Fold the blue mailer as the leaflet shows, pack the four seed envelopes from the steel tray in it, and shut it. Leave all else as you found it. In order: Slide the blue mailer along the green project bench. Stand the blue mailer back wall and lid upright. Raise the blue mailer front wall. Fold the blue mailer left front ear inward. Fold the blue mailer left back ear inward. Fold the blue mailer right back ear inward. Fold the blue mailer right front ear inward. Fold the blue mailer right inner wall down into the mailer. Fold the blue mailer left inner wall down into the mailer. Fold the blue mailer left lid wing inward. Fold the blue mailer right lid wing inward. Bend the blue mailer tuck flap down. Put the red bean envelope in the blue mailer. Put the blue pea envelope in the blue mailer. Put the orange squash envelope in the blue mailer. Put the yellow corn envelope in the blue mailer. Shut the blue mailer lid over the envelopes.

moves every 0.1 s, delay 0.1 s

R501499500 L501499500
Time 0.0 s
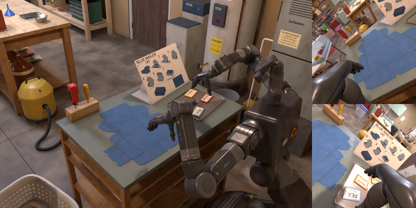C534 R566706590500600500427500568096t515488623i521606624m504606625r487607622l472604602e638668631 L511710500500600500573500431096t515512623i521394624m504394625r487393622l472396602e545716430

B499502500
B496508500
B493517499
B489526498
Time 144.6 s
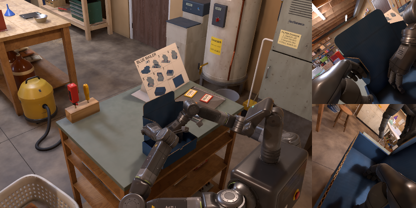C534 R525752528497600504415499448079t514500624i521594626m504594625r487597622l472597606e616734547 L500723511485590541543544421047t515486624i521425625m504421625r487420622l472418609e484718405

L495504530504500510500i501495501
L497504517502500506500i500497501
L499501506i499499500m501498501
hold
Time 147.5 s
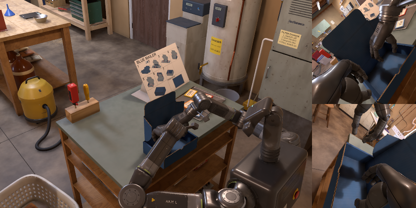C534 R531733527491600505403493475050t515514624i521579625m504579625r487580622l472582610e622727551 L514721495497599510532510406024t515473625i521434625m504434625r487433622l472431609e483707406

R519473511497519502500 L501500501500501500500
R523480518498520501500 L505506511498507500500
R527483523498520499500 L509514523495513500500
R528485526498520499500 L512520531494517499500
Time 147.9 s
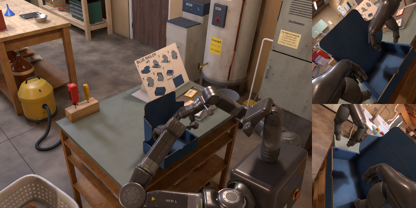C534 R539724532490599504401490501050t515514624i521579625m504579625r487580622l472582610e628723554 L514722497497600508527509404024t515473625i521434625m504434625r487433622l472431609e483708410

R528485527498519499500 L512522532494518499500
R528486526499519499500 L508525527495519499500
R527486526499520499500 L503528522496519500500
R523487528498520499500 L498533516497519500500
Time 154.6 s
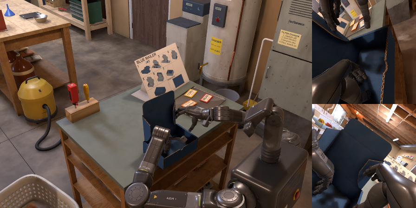C534 R541723535460589520429455555096t515493624i521602625m504610624r487602622l473599605e635730553 L516752514500600500481500402026t514474625i521432626m504433626r487433622l472431609e487723418

R527476489497496498500i500508496m500495502 Lt501497499i500497500
R516462496504494502500i501500500 Lm500501499
R506451501511493506500i500496502
R500449503514493508500i500495503 Li500498501
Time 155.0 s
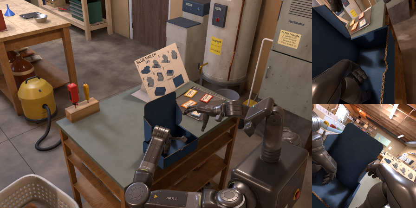C534 R551713532459589517426456551096t515488623i521611622m504607625r487607621l472604602e638723555 L516752514500600500481500402026t514474624i521432625m504433625r487433622l472431609e487723418

R493458503515494511500 Li500499501
R487471502513496514500 Lt502496500
R482485501512498516500 Li500500501
R479492500511500518500
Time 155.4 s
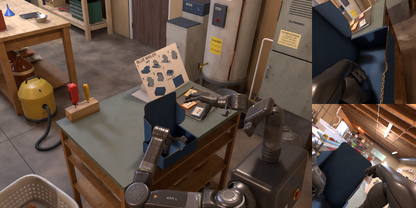C534 R547698533444577529432437537096t515488623i521606624m504607625r487607621l472605602e638722556 L516752514500600500481500402025t514473624i521432625m504434625r487433622l472431609e487723418

R477496499510500519500
R477497498510500519500 Li500500501
R477497498510500519500 Li500501501
R477497498510500519500e492528489
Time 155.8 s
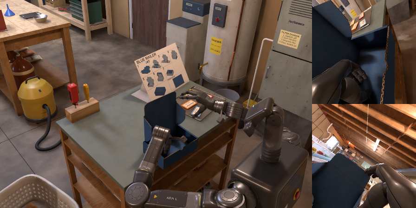C534 R539695533427557538450418527096t515488623i521606624m504607625r487607621l472605602e635732552 L516752514500600500481500402024t515472624i521433626m504434625r487433622l472431609e487723418

R476498499511500519500
R478498499510500517500
R485499499507500511500 Lt500501500i500499500
R493499499503500505500
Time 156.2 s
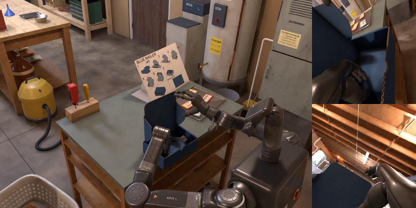C534 R530693533417533544470406516096t515488623i521606624m504607625r487607621l472605602e632742548 L516752514500600501481501402021t516470624i521434626m504434625r487433622l472431609e487723418

hold
Lt500502500
Lt500503500
hold
Lt499504501
hold
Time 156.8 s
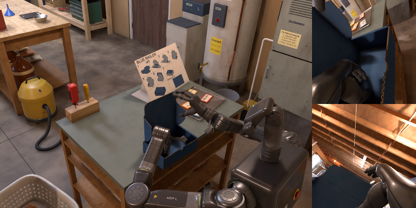C534 R529693533416531545473405514096t515488623i521606624m504607625r487607621l472605602e631743547 L516752514500600500481500402022t515471624i521434625m504434625r487433622l472431609e487723418

Li500500501
Lt499504501
hold
Lt499505501
hold
Lt498505501
hold
Li500499500
Lt498505501
Lt498506501
hold
hold
Lt498507501
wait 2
R490501510501500503500 Lt498508501i501499501
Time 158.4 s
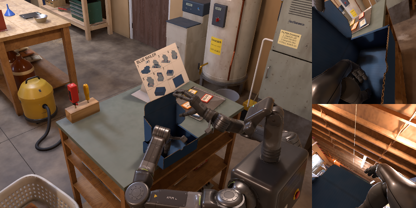C534 R529693533416531545473405514096t515488623i521606624m504607625r487607621l472605602e631743547 L516752514500600500481500402023t515471624i521434625m504434625r487433622l472431609e487723419

R481502521503499506500
R476504527504499507500
R480505523504500506500e497511494
R486508515503500505500e498512493 Li500499501
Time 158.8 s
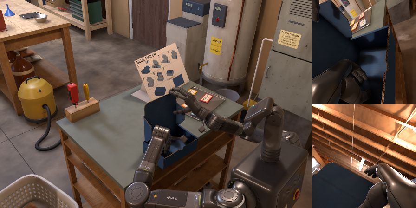C534 R521694541414523545480403510096t515488623i521606624m504607625r487607621l472605602e631747545 L516752514500600500481500402024t515473624i521434625m504434625r487433622l472431609e487723419

R492512508502500504500e501514492 Lt497507501
R498513501502500504500
R501513497502500504500
R502512495503500506500 Lt498506501i500498501
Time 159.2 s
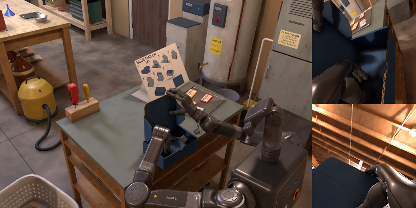C534 R520698543412516546486401507096t515488623i521610623m504607625r487607621l472605602e631752542 L516752514500600500481500402025t515474624i521434625m504434625r487433622l472431609e487723419

R501511495504500507500i500496502
R499511497505500510500i500493503 Lt498505501
R496511499506500512500i500491503r501497501 Lt499504501
R495511501504500508500t501500500i500489504m500497500r501496502
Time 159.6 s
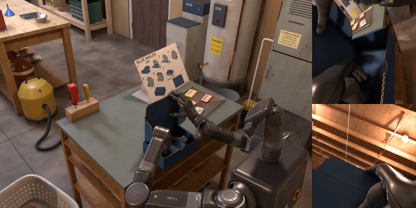C534 R520699541411501546499400501096t514487622i522612622m504609625r487611620l472605602e630762533 L516752514500600500481500402026t514474625i521433626m504434625r487433622l472431609e487723419

Ri499488504m500496500r501495502
Rt501502501i499487505m500495501r500493503 Lt500504501
Ri499486505m500494501r500492503l500499501 Lt500503501i501500500
Rt501502501i499485505r500491503
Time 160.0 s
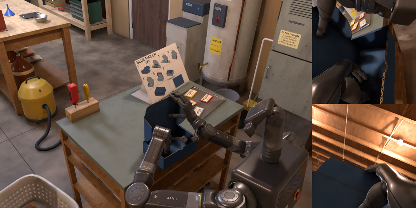C534 R520700541411498546502400499096t515487623i522611622m504609625r487611620l472605602e630765530 L516752514500600500481500402025t514474625i521433626m504434625r487433622l472431609e487723419

Ri499484505m500494501r501490503
Ri499484505m500494501l500499501 Lt500503501
R499510500i499483505m500494501r501490503 Lt501503500
R503512495497500497500t501502500i499482505m500494501 Li500502499
